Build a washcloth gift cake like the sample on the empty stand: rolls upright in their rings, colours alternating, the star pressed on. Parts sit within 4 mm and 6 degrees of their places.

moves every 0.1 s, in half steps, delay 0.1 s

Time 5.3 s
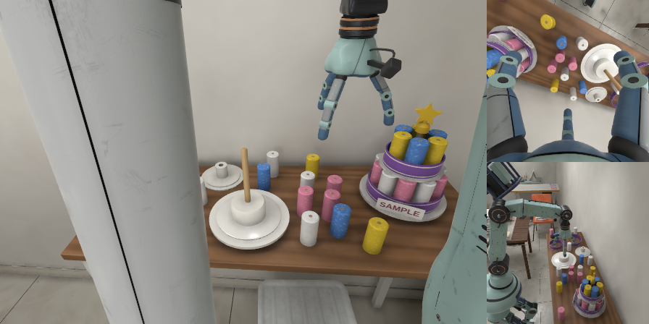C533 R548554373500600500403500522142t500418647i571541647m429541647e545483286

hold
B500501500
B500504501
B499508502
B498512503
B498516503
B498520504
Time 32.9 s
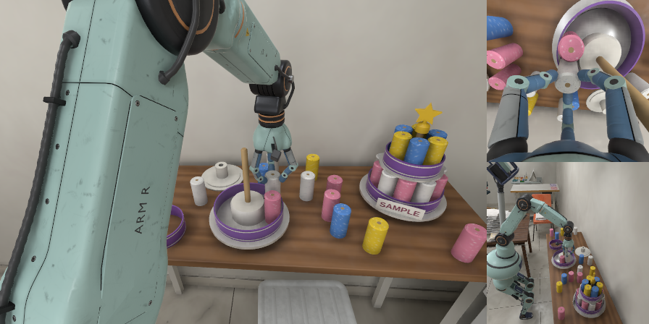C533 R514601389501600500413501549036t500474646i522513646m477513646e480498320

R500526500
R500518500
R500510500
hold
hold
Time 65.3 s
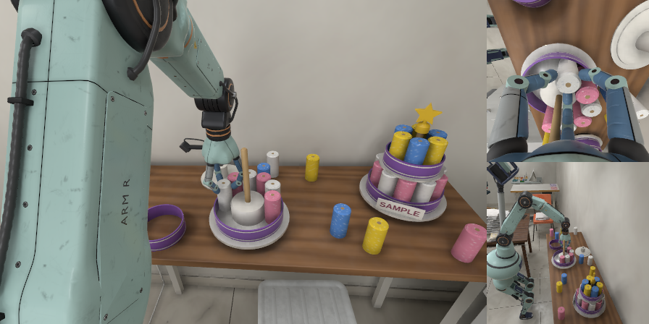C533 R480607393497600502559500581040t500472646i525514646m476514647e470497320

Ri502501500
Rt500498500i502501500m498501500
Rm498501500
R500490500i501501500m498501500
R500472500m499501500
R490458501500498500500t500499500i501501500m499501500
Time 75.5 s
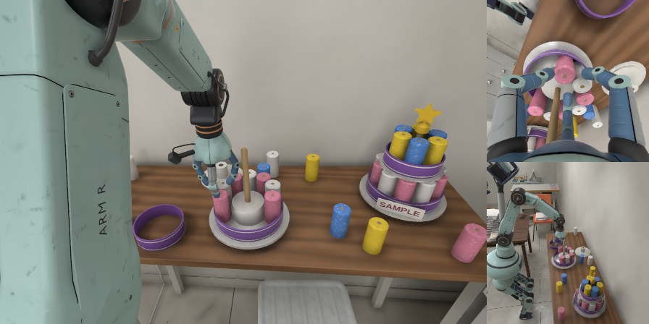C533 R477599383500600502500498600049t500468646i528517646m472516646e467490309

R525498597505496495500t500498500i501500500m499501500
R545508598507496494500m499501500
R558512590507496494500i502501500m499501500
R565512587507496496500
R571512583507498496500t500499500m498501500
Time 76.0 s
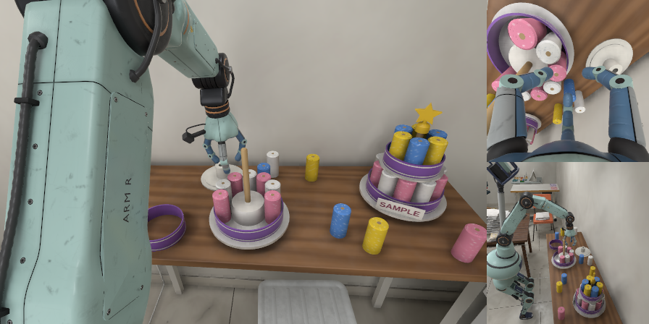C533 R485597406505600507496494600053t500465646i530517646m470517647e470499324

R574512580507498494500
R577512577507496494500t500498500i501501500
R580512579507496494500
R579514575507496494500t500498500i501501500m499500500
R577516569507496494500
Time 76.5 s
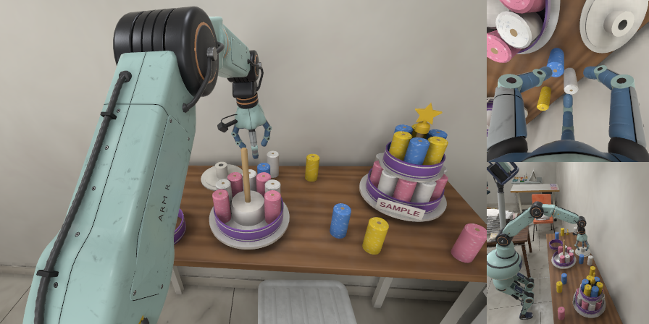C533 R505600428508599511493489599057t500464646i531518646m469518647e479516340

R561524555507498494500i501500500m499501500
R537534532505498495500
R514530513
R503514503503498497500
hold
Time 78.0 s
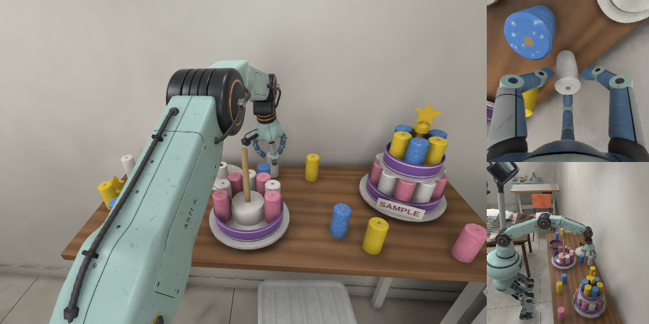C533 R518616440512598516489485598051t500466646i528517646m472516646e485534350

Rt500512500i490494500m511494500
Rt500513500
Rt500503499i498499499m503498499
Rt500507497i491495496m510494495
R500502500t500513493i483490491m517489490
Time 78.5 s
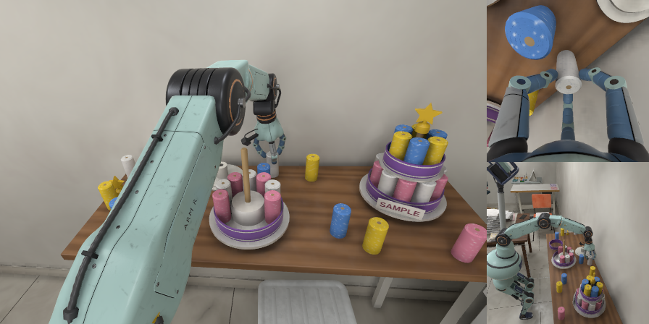C533 R518616440512598516489485598039t500473647i524514647m477514647e485534350

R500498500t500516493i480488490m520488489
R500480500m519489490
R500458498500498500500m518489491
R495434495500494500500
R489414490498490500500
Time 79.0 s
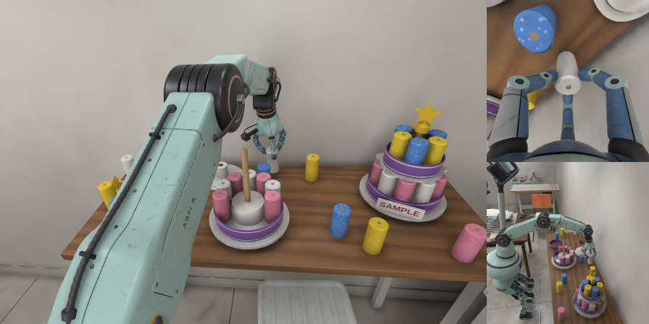C533 R518610440512598516488485598036t500474646i523513646m478513646e485533349

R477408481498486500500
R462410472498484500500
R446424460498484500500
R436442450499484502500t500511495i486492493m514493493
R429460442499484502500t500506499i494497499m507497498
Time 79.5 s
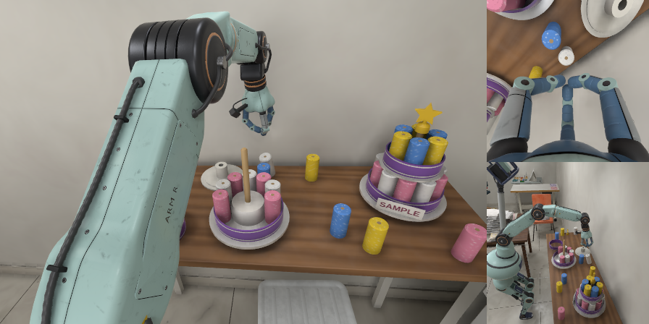C533 R508588432510598517475486596002t500488640i507503638m493503638e480517340

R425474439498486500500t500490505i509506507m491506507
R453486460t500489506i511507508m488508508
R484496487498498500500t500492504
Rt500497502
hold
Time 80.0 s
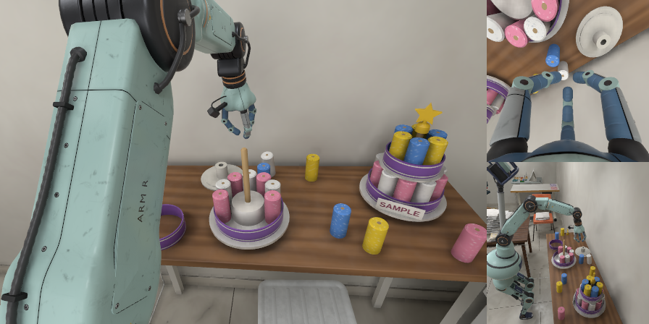C533 R496583422508598517467487593023t500480646i516509646m484509646e473504329

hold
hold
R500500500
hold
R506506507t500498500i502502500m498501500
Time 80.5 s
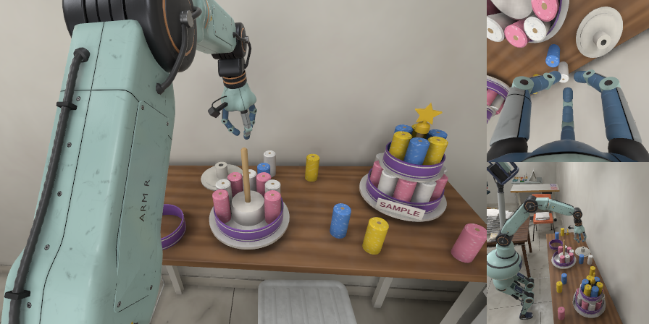C533 R496583423508598517467487594025t500479646i517510646m482510646e473504329

R518516516500504502500
R529524524503506503500t500496500i504503500m496502500
R532528529503506503500m497502500
R532530529503506503500t500495500i505502500m495503500
R532530529501506504500
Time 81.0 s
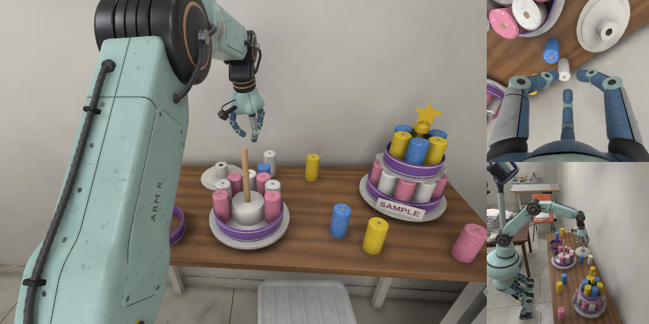C533 R502588428506598517471485595033t500475646i521513646m479512646e477509334

R534530528501506504500t500495500i505503500m495503500
R534532528503506503500
R532530529503506503500t500495500i505503500m496503500
R532528529503506503500i503502500m497502500
R530532528503506505500t500495500i504502500m496502500
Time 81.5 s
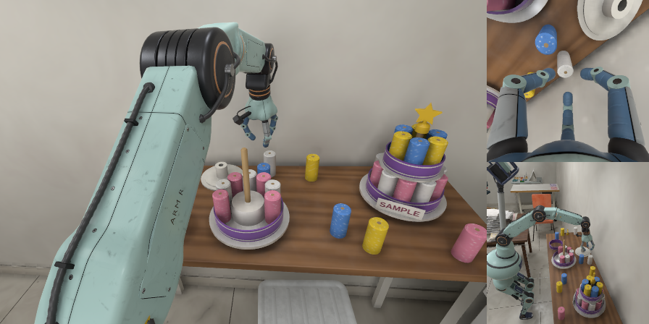C533 R511597436504598518477483596048t500468646i527516647m473516646e483520342

R526534522503506505500
R520536515503506503500t500496500i504502500m496502500
R511534510
R503526505500504502500
R500510502
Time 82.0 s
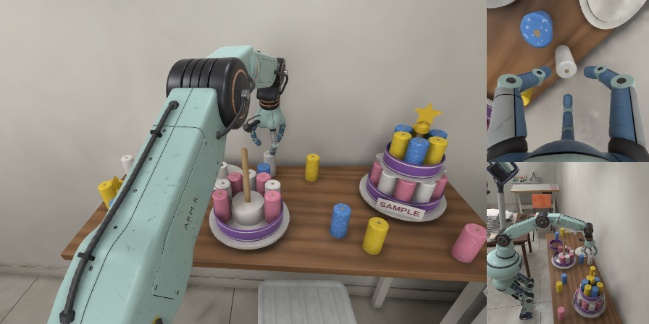C533 R516606441501598520482481597058t500463646i532519647m468519647e487530347

hold
hold
R498520500t500501500i499499500m501499500
R499540502m501500500
R499548502t500505499i493496498m506496498
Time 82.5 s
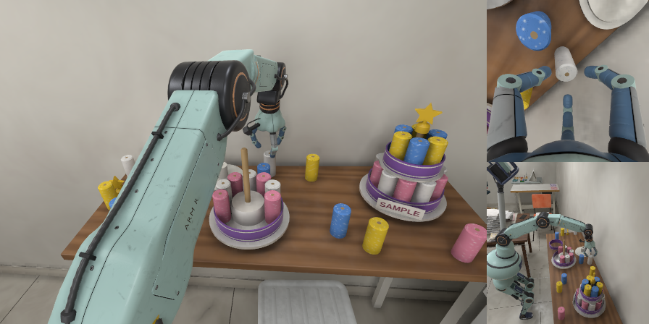C533 R516609441501598520484481597059t500463646i532518647m468519647e487531348

R498540500t500501500i499500500m501500500
R500524498t500506499i493496498m507496498
Rt500499501i502501501m498501501
hold
Rt500504501i497498501m503498501
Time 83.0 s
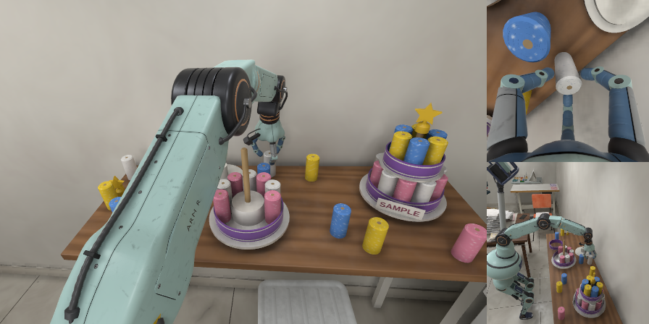C533 R516616441501598520484481597050t500466646i528516646m472516646e488534349

Rt500512500i490494500m510495500
Rt500513500m510494500
Rt500502499i498499499m502499499
Rt500506497i491495496m508495496
Rt500512494i484490492m516490492
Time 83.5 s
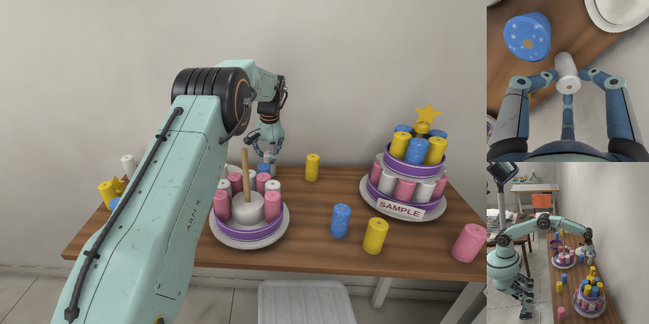C533 R516616441501598520484481597039t500473647i524514647m476514647e488534349

R500496500t500516493i480489490m520489490
R500480500500498500500
R498460500
R495434497500494500500
R489414490500488500500
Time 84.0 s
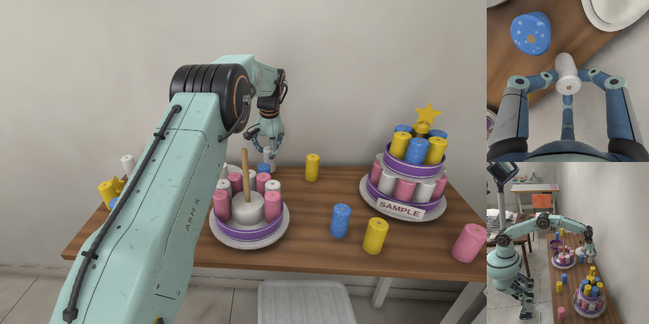C533 R515610441501598520482481596036t500474646i523513646m477513646e488533348

R479408481498486500500
R464410470498484499500
R448426459498484499500
R437438448498484500500
R431458439498484500500
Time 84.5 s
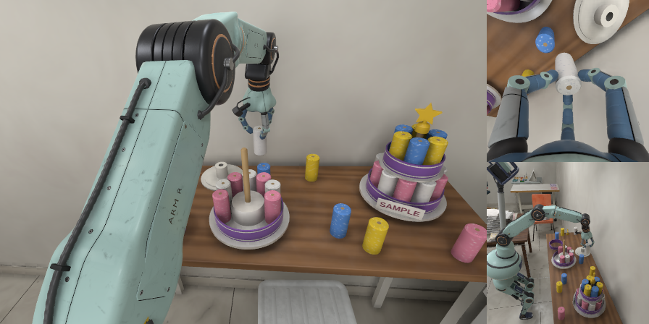C533 R506588433499598519469482593036t500474646i523513646m477513646e483518340

R426472434498486500500
R426482430498486500500
R430486427498486500500
R438488419498486500500i482488491m518491492
R449488412498486500500
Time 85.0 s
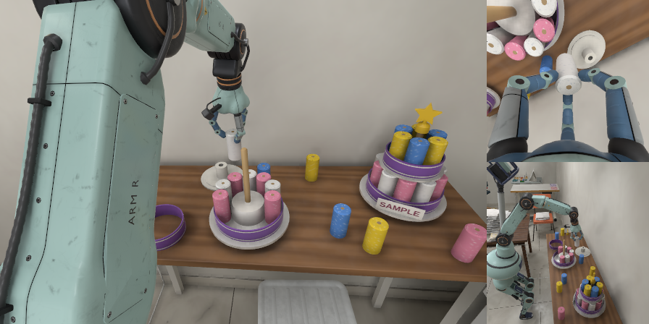C533 R487582414497598518456482588036t500475646i523514646m477513645e472499323

R463488404496486501500
R477488401496484501500
R495488398498484500500
R510488401499486502500
R520492406499486502500
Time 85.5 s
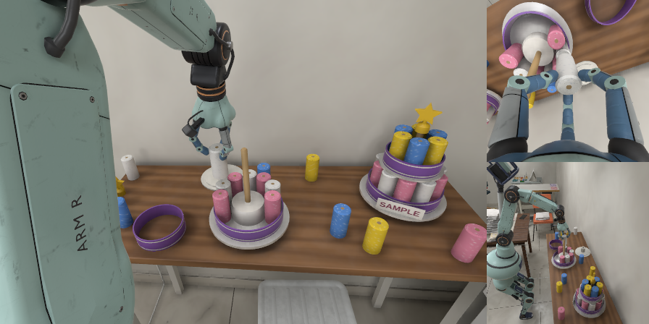C533 R480578388494598517444482581036t500475646i523513646m478513645e467486300

R526500417498488500500
R522516447498490499500
R511528477498494499500
R505522495496496501500
hold
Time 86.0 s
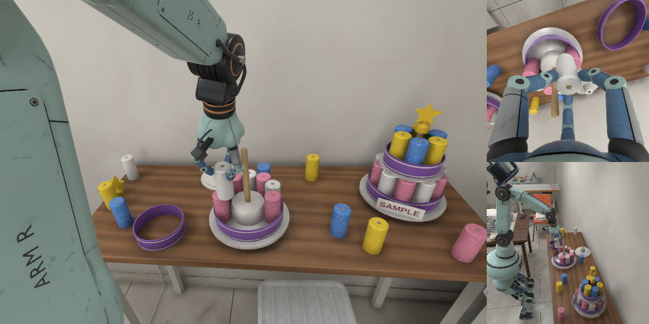C533 R484581372492598516437482576036t500475646i523513646m478513645e465483288

hold
hold
R502518500495498495500
R504538499492494494500
R502548500495494495500
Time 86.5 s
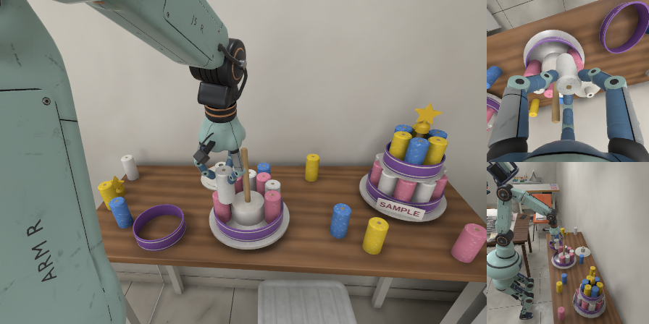C533 R485585372493599513436486575036t500475646i523513646m478513645e465483290

R502550500498498499500
R500552498t500514494i481487490
R500552500
R498548500500502500500
R498542500
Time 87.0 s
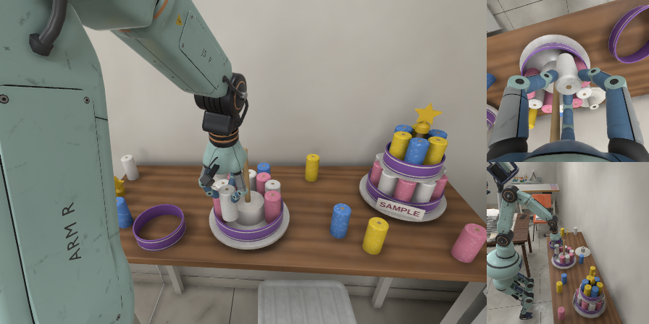C533 R485599372494599511434488574036t500474646i523513646m478513645e468486298

R498538500500504500500
R499532502502506500500
R498526500
R500518500
R500510500
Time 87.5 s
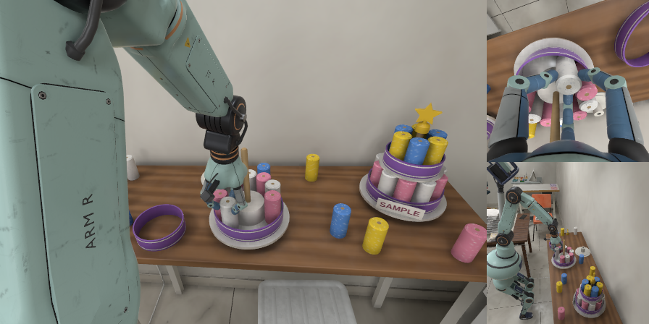C533 R485607372495599511437488576036t500474646i523513646m478513645e469488303

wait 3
Rt500507497i490494496m509495497
Rt500501500i499500500m501500500
Rt500498500i502501500m498501500
Rt500496500i503502500m497502500
Ri503501500m497502500
hold
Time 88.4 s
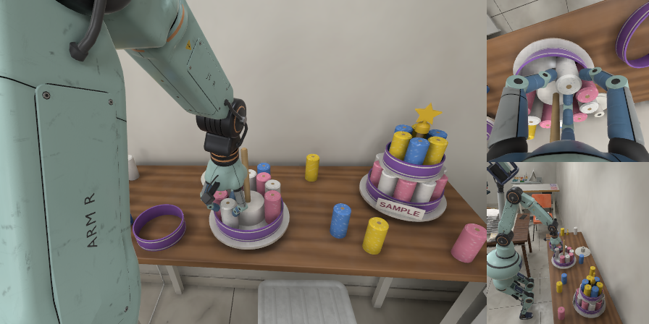C533 R485608372495599512437488576040t500472646i525514646m476514646e469488304

Rt500498500i502501500
Rm499501500
R500490500t500498500i501501500m498501500
R500470500
R499456496
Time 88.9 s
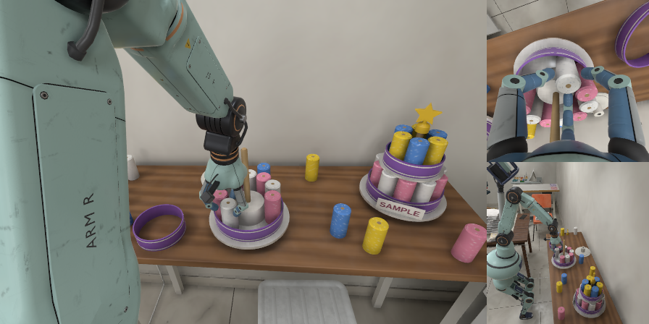C533 R485607372495599511437488576048t500468646i528516646m473516646e469488303

R494450491
R509454479500498498500t500499500i501501500
R542462462499496496500
R573476453499496494500
R592490456499496494500
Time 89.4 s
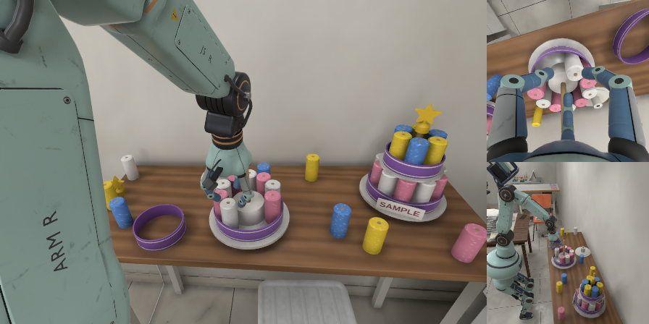C533 R490595366496599512435489575050t500467646i529517646m472517646e467484293

R600502462499496494500t500499500m499501500
R604506470499496494500
R607506473500496494500i501501500
R608508477500498494500
R608508479498498492500m499500500
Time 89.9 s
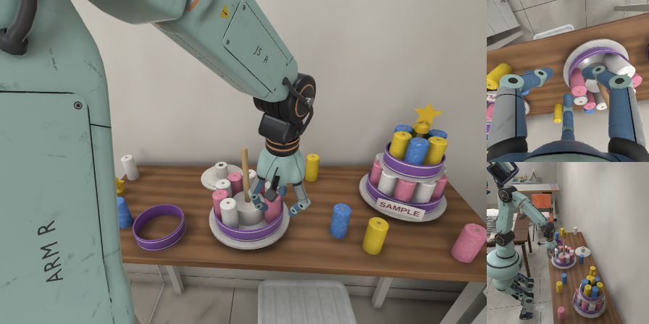C533 R518595357500599512432491573052t500466646i530517646m471517646e471485294

R607508483498496492500
R610508486500496494500t500499500
R611508488500496494500
R609508491498496492500i501500500m499501500
R610508493498498492500
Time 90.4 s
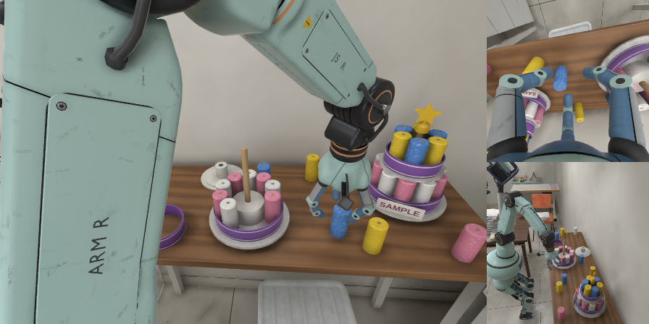C533 R547597353504599511429495570054t500465646i530518646m470517646e484489300

R608508493500498494500t500499500
R608508495500496494500
R610508495500496492500i501501500m499500500
R611508497500496492500
R609508497500498494500t500499500
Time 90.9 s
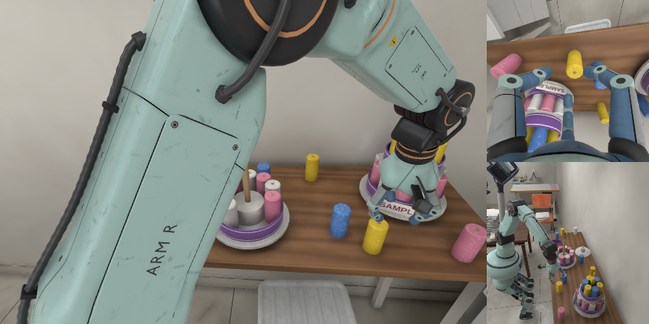C533 R576599351509599511427499568056t500464646i531518646m469518646e501498306

R609508497500498494500
R609508497500496494500
R609508497500496494500i501500500
R606510496500496492500t500499500m499501500
R602512497
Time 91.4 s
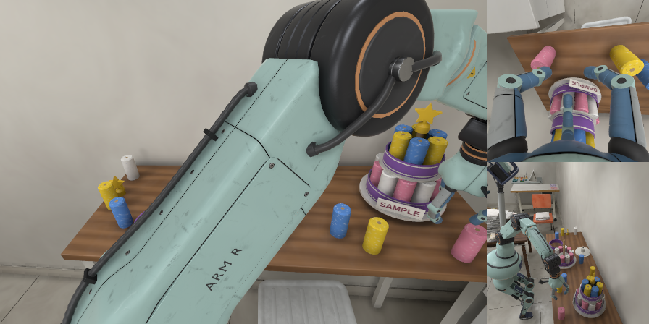C533 R606600351513599511425502566057t500463646i532518646m469518646e521513308

R582520498500498494500
R549532498500498494500
R519528501
R504514501
hold
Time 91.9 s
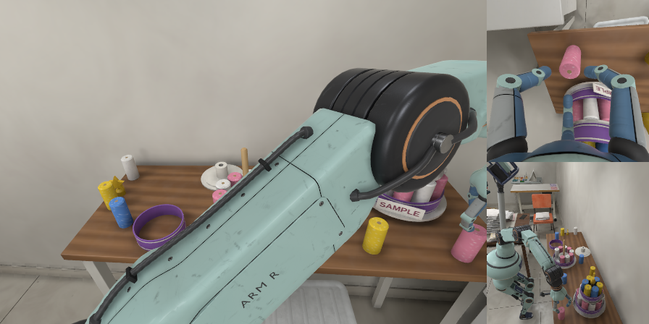C533 R621606350516598511424505564059t500462646i532518646m468519646e533528309

hold
hold
R500520500t500501500
R500542500t500500501i499500500
R500550500t500505499i493497498m506497499
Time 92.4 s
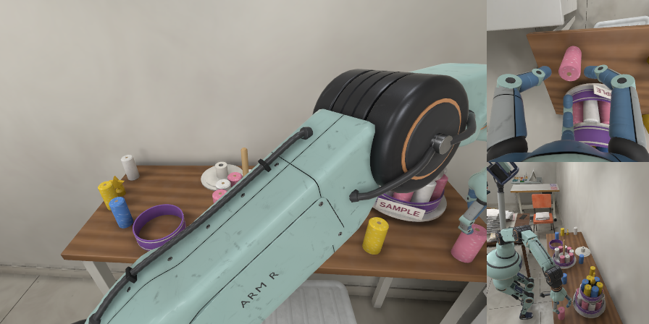C533 R621609350517598511424506564059t500463646i532518646m468519646e533528309

R500540500t500501500i499500500m500500501
R500524500t500507498i492495498m508495498
Rt500499501i502501501m499500501
R500500500
Rt500504501i497498501m503498501
